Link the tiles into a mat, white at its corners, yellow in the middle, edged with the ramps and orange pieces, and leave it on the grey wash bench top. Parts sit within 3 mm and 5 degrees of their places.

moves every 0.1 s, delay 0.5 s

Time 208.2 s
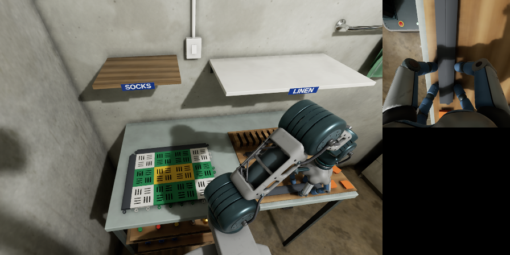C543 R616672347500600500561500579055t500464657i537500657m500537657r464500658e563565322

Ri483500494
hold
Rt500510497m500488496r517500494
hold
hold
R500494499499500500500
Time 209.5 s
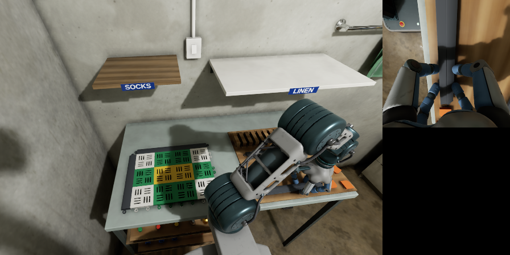C543 R616668347500600500561500579045t500468656i531500656m500531656r468500656e560563321

R464500505498519502500i487499496m499488496r516499494
R462500505498520502500i487499496m499488496r516499494
R461500505498520502500i487499495m499488495r516499494
R461500505498520502500i487498495m499488495r516498494
R462500505497520502500i487498495m499488495r516498494
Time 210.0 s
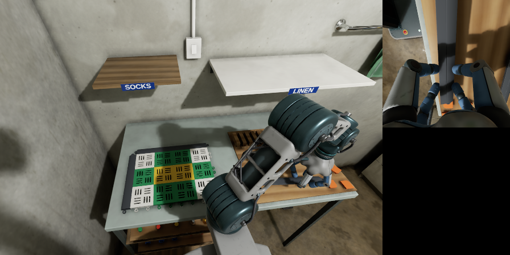C543 R608659348499600498572502569045t500468656i531500656m500531656r468500656e551559320

R461500505497520502500i487498495m499488495r516498494
R461501505498521503500i487498494m499488495r516498494
R461501505498521503500i487498494m499488495r516498494
R462500505498520502500i487498494m498488495r516498494
R461500505498520502500i487498495m498488495r516498494
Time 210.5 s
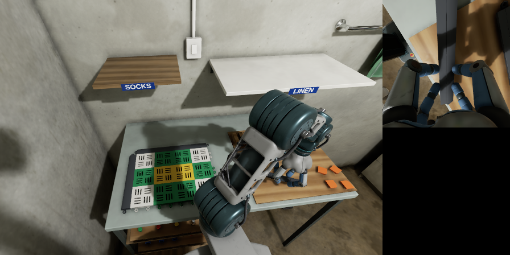C543 R588659351495600495592506539045t500468656i531500656m500531656r468500656e539556319

R461500505498520502500i487498495m498488495r516498494
R461500505498520502500i487498495m498488495r516498494
R461500505498521502500i487498494m498488495r516498494
R461500505498521502500i487498494m498488495r516498494
R462501505498520502500i487498495m498488495r516498494
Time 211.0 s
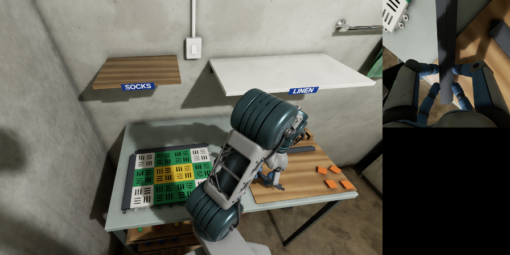C543 R567660353490599494599510503044t500468656i531500656m500531656r468500656e529554316

R463501505498520502500i487498495m498488495r516498494
R466503504499518502500i487497495m498488495r516497494
R470506503499516502500i487497495m498488495r516497494
R477514503499512502500i487497495m498488495r516497494
R484521502499508501500i487497495m498488495r516497494
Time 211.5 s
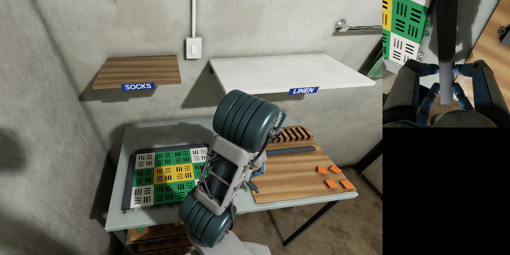C543 R547660356485599494593512466044t500468656i531500656m500531656r468500656e521553313

R491521501500505501500i487497495m498488495r516497494
R496516500i487497495m498488495r516497494
R499509500i487497495m498488495r516497494
Ri487497495m498488495r516497494
Ri487497495m498488495r516497494
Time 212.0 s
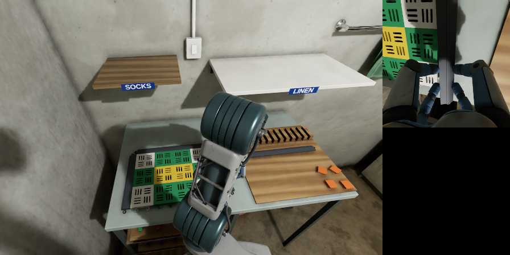C543 R531664358481598496580513441044t500468656i531500656m500531656r468500656e517554314

R501499500i487497495m498488495r516497494
Ri487497495m498488495r516497494
Ri487497495m498488495r516497494
R500500500i487497495m498488495r516497494
R499503499501500499500i487497495m498488495r516497494
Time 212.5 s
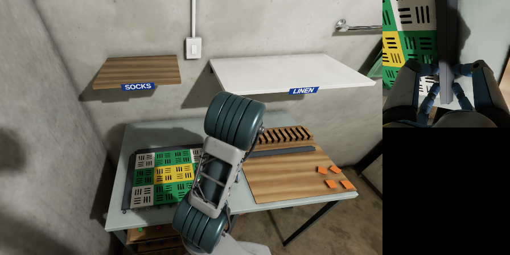C543 R530670358481598497578513438044t500468656i531500656m500531656r468500656e518555316

R499506498i487497495m498488495r516497494
R499505498i487497495m497488495r516497494
R500502500500501499500i487497495m497488495r516497494
R500500500i487497495m497488495r516497494
Ri487497495m497488495r516497494
Ri487497495m497488495r516497494
Rt500505499i494498498m499494498r508498498
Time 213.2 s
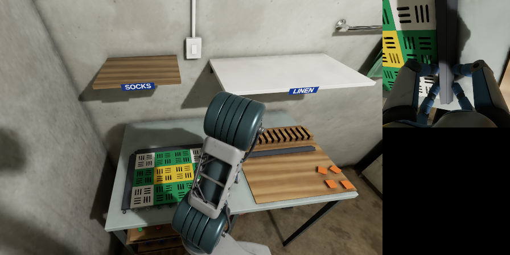C543 R530672358481598498578513439044t500468656i531500656m500531656r468500656e519555316

R499500500t500501500i501500500m500499500r499500500
R498500500500499501500t500498500i502500500m500502500r498500500
R498500499t500496500i504500500m500504500r496500500
R499500499t500493500i508500500m500508500r493500500
Rt500492501i509500501m500508501r493500501
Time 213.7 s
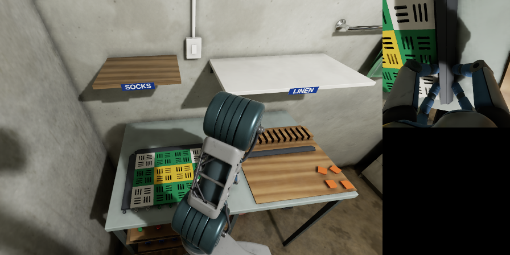C543 R529672358482598498577513438045t500468656i531500656m500531656r468500656e518555316

Rt500495501m500506501
hold
hold
R500495500m500501500r499500500
R500491501m500501500
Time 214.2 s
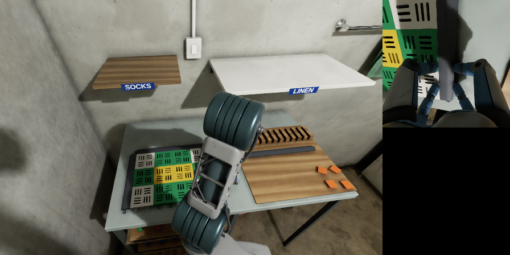C543 R529672357481598498578513439058t500461656i538500657m500538656r461500657e518555316

R502491504500500498500
R504494507500500496500
R507497512501500495500
R509499514501500494500
R509502513501500494500e496505505
R506504510501500495500
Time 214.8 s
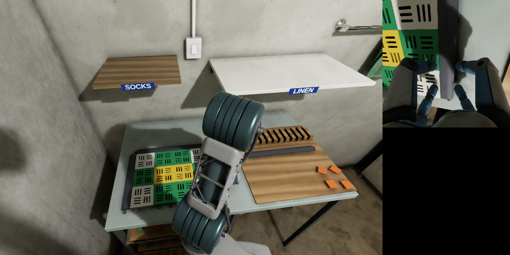C543 R529670358482598498578513439064t500458657i542500657m500541657r459500657e517554315

R503506505
R502507503500500498500
R501505501
hold
Rt500499500
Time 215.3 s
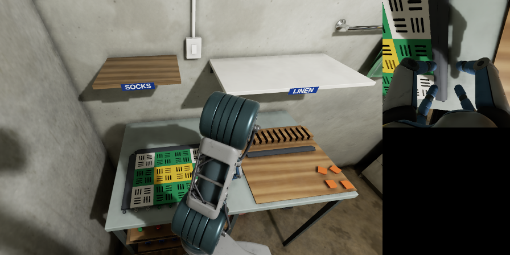C543 R533669364491600499579506439064t500458657i542500657m500541657r458500657e515556317

hold
hold
R500495500t500496500i503500500m500504500r496500500
R500488499r495500500
R498482497500500502500t500498500m500503500r497500500
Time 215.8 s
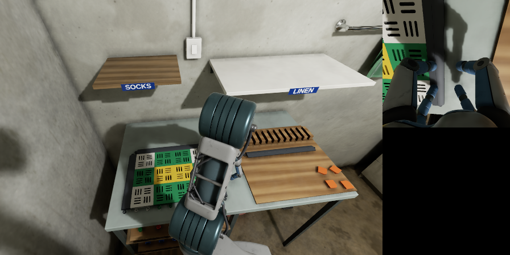C543 R534671365493600499579505439064t500458657i542500657m500541657r458500657e516556318

R496480493500500504500
R495482489499500506500
R494485486499500508500
R494490488499500507500
R496493491499500505500
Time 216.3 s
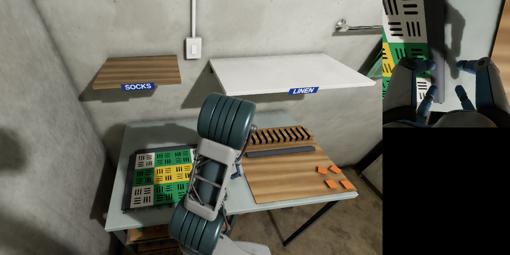C543 R533667364492600499579505439071t500455657i544500657m500545657r455500657e514555316

hold
R500499499
hold
hold
hold
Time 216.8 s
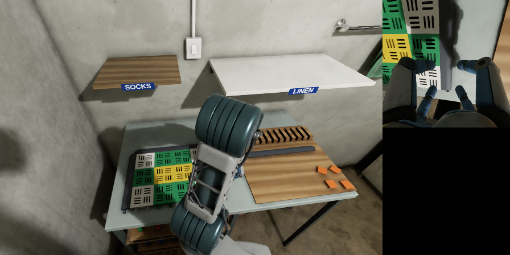C543 R530660358482598498578513439071t500455657i545500657m500545657r455500657e514552310

R501500502500499500500
R503500505501497500500
R506500509502495500500
R509500513503492499500
R511501516504490499500e511499511
R513501519505488499500e515498513
R518501522505486498500e517499514
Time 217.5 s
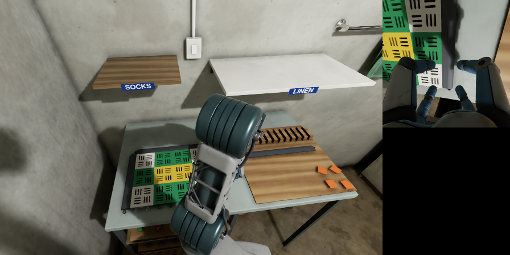C543 R530660359481598498579513440071t500455657i545500657m500545657r455500657e515553310

R520500523506484498500e519500514
R523500523506483497500e522500514
R526500523507482497500e525500513
R528500523507480497500e527500512
R530500522507479496500e529500511
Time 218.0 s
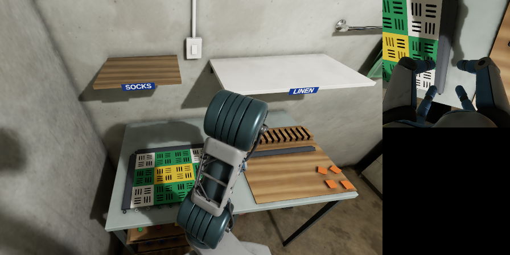C543 R537660368484599501589515457071t500455657i545500657m500545657r455500657e521553316

R532500520507478496500e531500508
R533500518508477496500e532500505
R533499515508477495500e532500502
R532499511507478495500e532499499
R531499508507478495500e532500496
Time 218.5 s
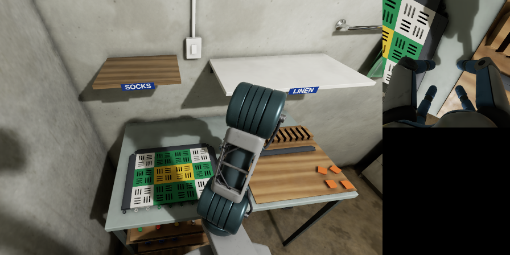C543 R551660380488599507599513492071t500455657i545500657m500545657r455500657e534553323

R530499506507479495500e531500494
R528498503506479494500e529500491
R526498501506480494500e527500490
R523498498505482495500e524500488
R520498497505484495500e521500488
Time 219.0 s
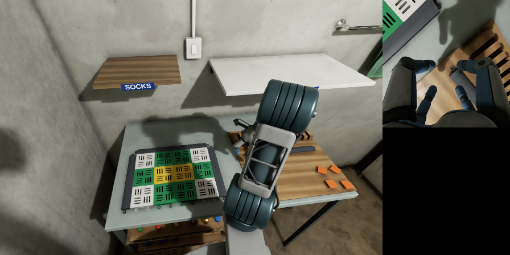C543 R566660387491599515595504529071t500455657i545500657m500545657r455500657e550553324

R517498496504485495500e518500488
R515499496503487496500e516500489
R512499496503489496500e513500490
R509499496503491497500e510500491
R506499496502493498500e507500493
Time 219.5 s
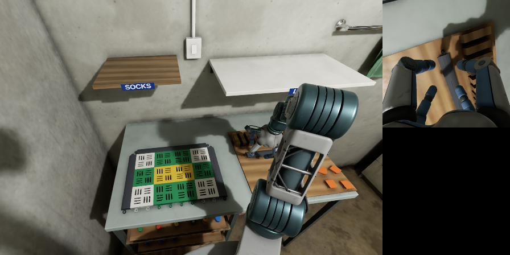C543 R580659388495597522579491561071t500455657i545500657m500545657r455500657e564553319

R504499497501496499500e505500496
R503500499500498499500e503500498
R501500500
R500500500500500500500
hold
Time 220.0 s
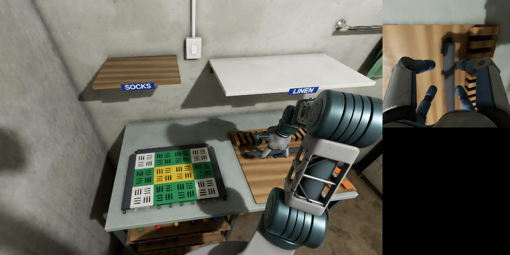C543 R586658386496596527563481575071t500455657i545500657m500545657r455500657e570553314

hold
R499506506499500500500
R498513512497500500500
R498519517495501499500
R498521518493501499500
R498519515492500499500
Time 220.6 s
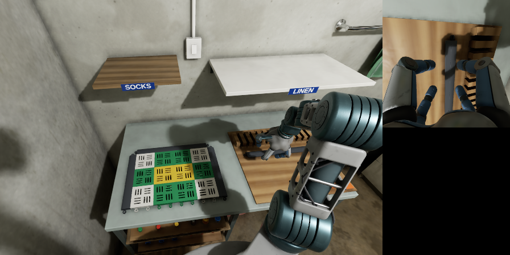C543 R587658386497596527561480577071t500455657i545500657m500545657r455500657e571553313

R499514510491500499500
R500511504490500498500
R499509502489500498500
R499508501491500498500
R500505501494500499500
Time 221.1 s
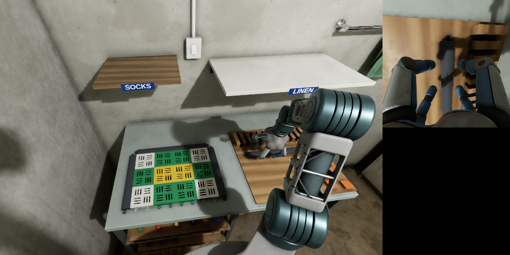C543 R586666392497598519561487578071t500455657i545500657m500545657r455500657e571558327

hold
R500501500499500500500
hold
hold
Rt500505500i495500500m500495500r505500500
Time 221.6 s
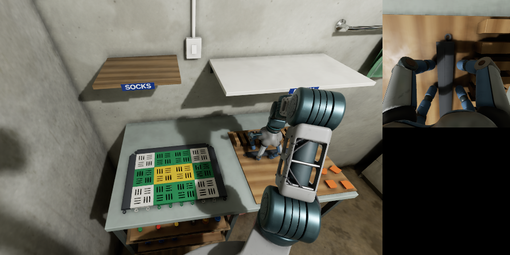C543 R586672394500600502561499579071t500455657i545500657m500545657r455500657e570564337

hold
Ri495500500
Rt500504500i495500500m500496500r504500500
Rt500504500i495500500m500496500r504500500
Rt500504500i495500500m500496500r504500500
Rt500504500i495500500m500496500r504500500
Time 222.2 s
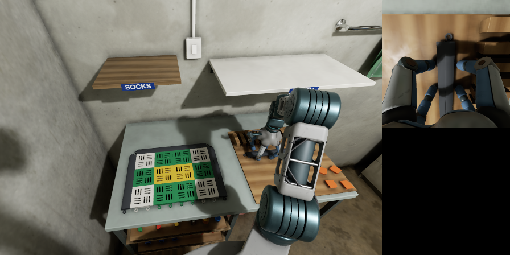C543 R586672394500600500561500579064t500458657i542500657m500542657r457500657e570564338

Rt500499500i501500500m500496500r504500500
Ri501500500m500496500r499500500
Rt500504499i493500498m500494499r506500499
Rt500510497i485500495m500488496r513500496
Rt500514496i479500493m500482493r520500493
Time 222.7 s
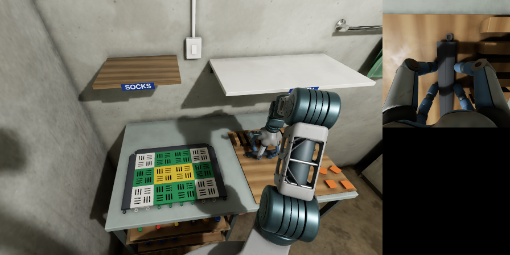C543 R586672394500600500561500579054t500462658i537500658m500536657r463500658e570564338

Ri482500493
Ri484500494
Rt500511496r518500493
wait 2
R500499499504500500500
R500495498508500501500
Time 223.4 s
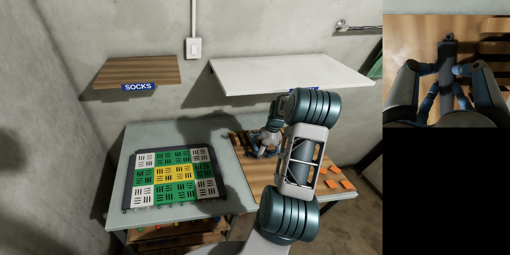C543 R586671394500600501561499579045t500466657i530500656m500530656r466500656e570564338

R500489496512500502500
R501484492514500502500
R501480485512499501500m499487495r517500494
R499476479509496500500t500510497m499487495
R493479477506490499500m498487495
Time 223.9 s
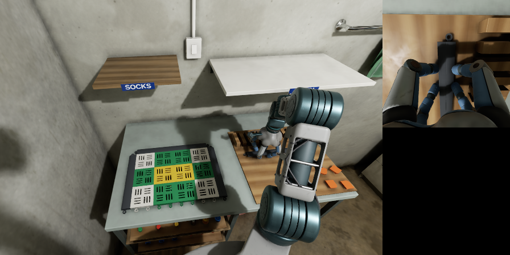C543 R586671393499600506561495579044t500467656i530500656m500530656r466500656e570562334

R488485477504485497500m498487495
R481493479502478495500m498487495
R475497481501473494500m498487495
R472499480501469493500m498487495
R471500479501468492500m498487495
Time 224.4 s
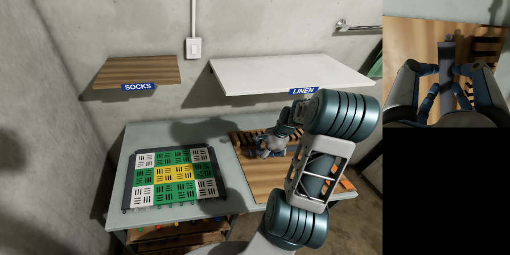C543 R585661386497597525556481581044t500467656i530500656m500530656r467500656e570553316

R470500478500467492500m498487494
R469500479500466492500m498487494
R469500479500466492500m498487494e502499481
R469501479501467492500m497487494e507500481
R470500478501467493500m497487494e508500483
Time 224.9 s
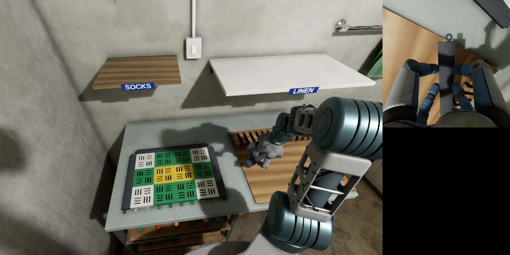C543 R573659375495596526509474596044t500467656i530500656m500530656r467500656e565550304

R469500478501466493500m497487494e507500485
R469500478500466493500m497487494e506500487
R469500478501467492500i487500495m497487494e504501489
R468500478501467492500m497487495e502501491
R468500478501466493500m497487495e499501492
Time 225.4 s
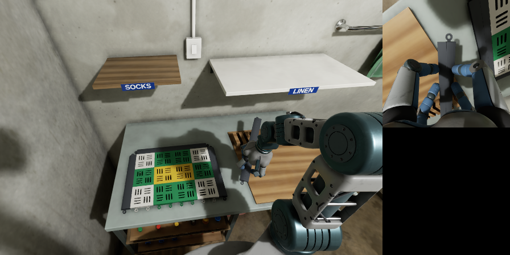C543 R557659364494597524449476583044t500467656i530500656m500530656r467500656e566549294

R468500478501466493500m497487495e497501493
R469500479501466493500m497487494e495502494
R468500479501467493500m497487494
R469500478501467493500m497487494
R469500478501467493500m497487494
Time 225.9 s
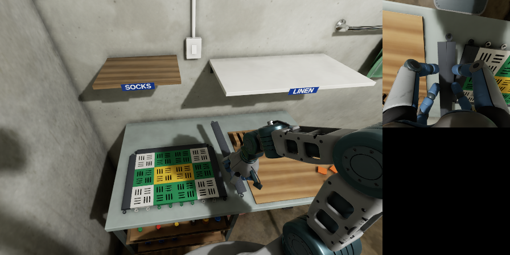C543 R541660353494598521408486538044t500467656i530500656m500530656r467500656e567550289

R469500479501467493500m496487494
R469500478501467493500m496487494
R470501479500468493500i487500496m496487494r518500493
R474504481500472494500m496487494
R478508484501476495500m496487494
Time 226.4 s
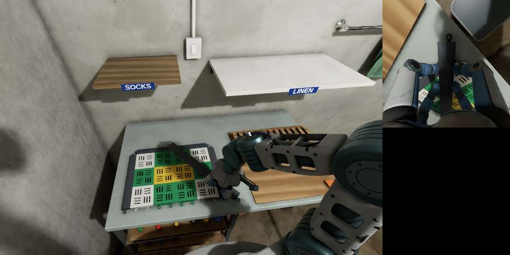C543 R523660340496598519404501472044t500467656i530500656m500530656r467500656e564550288

R483515488501482497500m496487494
R488520492500487498500m496487494
R494520495500493499500i488500495m496486494
R498515498500497500500m496486494
R500508499m496486494
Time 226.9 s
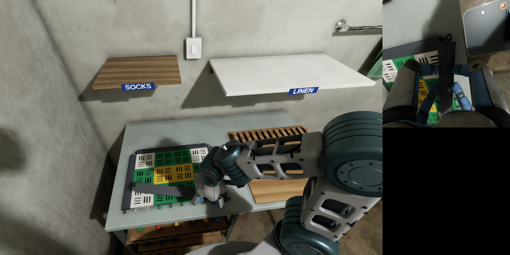C543 R510662331498598518428511431044t500467656i530500657m500530656r467500656e558550293

Rm496486494
Rm496486494
Rm496486494
Rm496486494
R500501501499500500500m496486494
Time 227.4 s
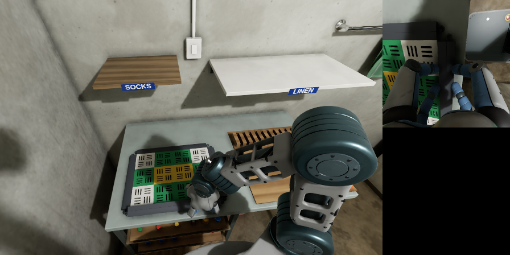C543 R507670329498598518438513423044t500467656i530500657m500530656r467500656e550551297

R501503501498499500500m496486494
R501504502498499501500m496486494
R501504502498499501500m495486494r518500493
R501502501498500500500m495486494
R500501501m495486494
Rm495486494
Rm495486494
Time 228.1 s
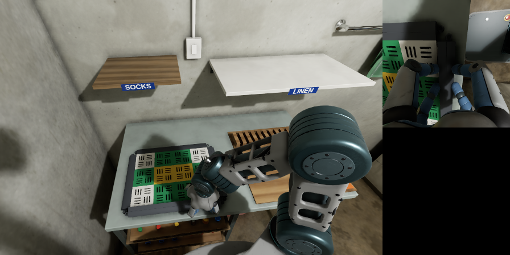C543 R507671329498599517439512422044t500467656i530500657m500530656r467500656e549551297

Rm495486494
Rt500507498i491500497m497490496r514500495
Rt500503500i497500499m499496499r505500499
R500499501t500499500i501500500m500501500r499500500
Rt500497500i503500500m500503500r497500500
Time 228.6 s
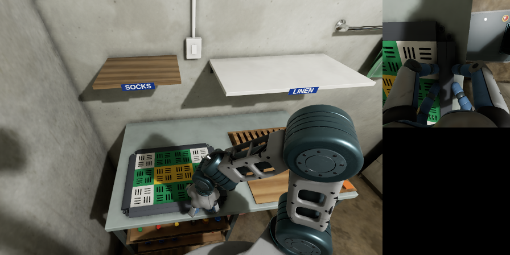C543 R507672330498599515439510422044t500467656i530500657m500530656r467500656e548552298

R499500502500499501500t500495500i505500500m500505500r495500500
Rt500492500i511500500m500511500r492500500
Rt500495501m500509501r495500501
Rt500497501r497500501
Rr499500501
hold
R500497500
R500493500
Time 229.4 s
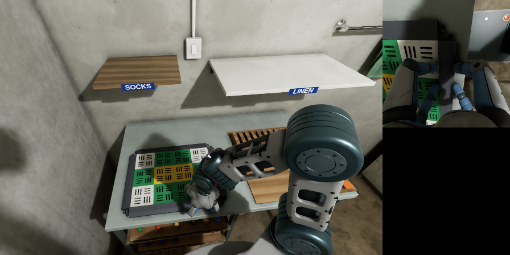C543 R507672330497599515439510421059t500460656i538500657m500538657r460500657e549552298

R499492499
R496493497499500499500
R491496494498500499500
R486498491497500499500e493503500
R484500488496501499500
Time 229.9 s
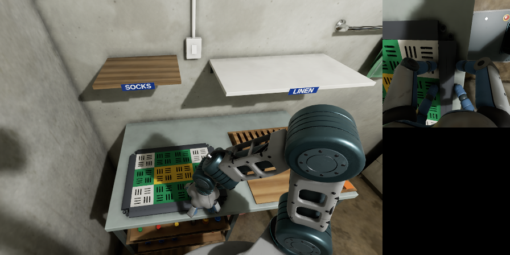C543 R507671330497599515439510421064t500459657i542500657m500541658r458500658e550551298

R483500488496501499500
R485502490496500499500
R488504492
R493505495499500500500
R496506498
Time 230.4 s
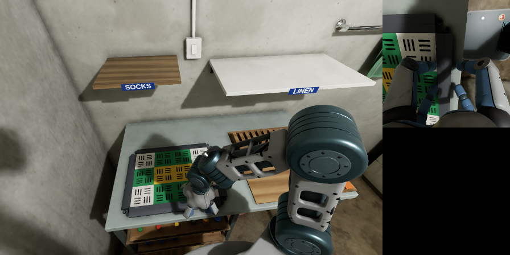C543 R501668326499599510439507421064t500459657i542500657m500541658r458500658e548552298

R499506499
R501503499499500500500r499500500
hold
hold
R500500501
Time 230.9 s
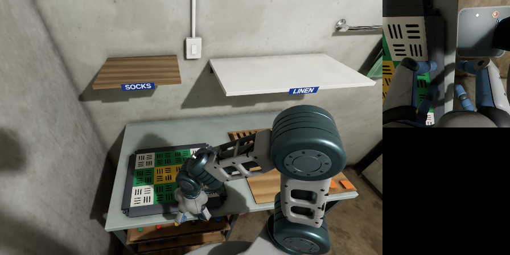C543 R497670323499600507439506421064t500459657i542500657m500541658r459500657e543553300

R500499501t500496500i503500500m500504500r496500500
R500493500
R501485501501500500500t500497500m500503500r497500500
R506481504503500500500r499500500
R513481507504500500500
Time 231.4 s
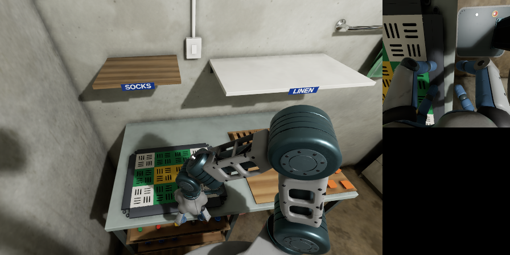C543 R497671323499600507439505421064t500459657i542500657m500541658r458500657e542553300

R523484511505502501500
R533487513506505501500
R544489513505509500500
R552491512502513499500
R556494510499516498500e525499474
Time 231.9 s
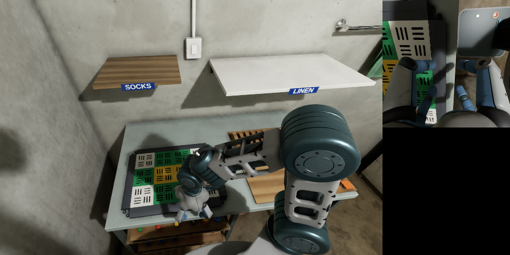C543 R500664325499599510439507421071t500455657i545500657m500545658r455500657e549551297

R557496508497518498500e518500474
R557496506496519498500e513500477
R557496508495519498500e510501481
R558497508495519498500
R558497508496519498500
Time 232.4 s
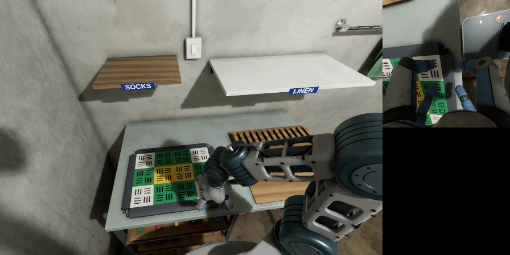C543 R523659331501599515426511434071t500455657i545500657m500545658r455500657e566549286

R557497508496519498500
R557496507496519498500
R558496507496518497500
R558497508496518497500
R557497508495519498500
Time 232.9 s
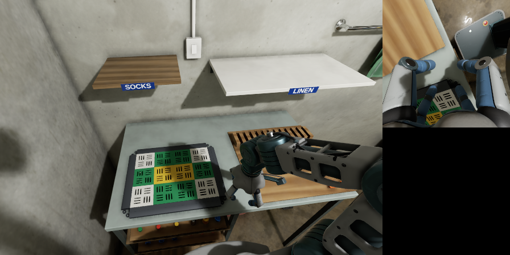C543 R553657334507600505408509462071t500455657i545500657m500545658r455500657e571549278

R557497508495519498500
R557497508496519498500
R557497508496519497500
R558497508496518497500
R558497508496518497500
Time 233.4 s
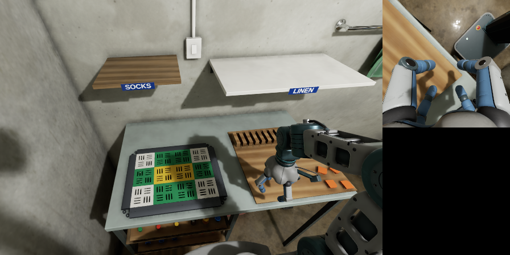C543 R583655338510599494401510494071t500455657i545500657m500545658r455500657e574550282

R557497508496519498500
R557497508496519498500
R557497508496518497500e527522531
R555498508496517497500
R548501507496515497500
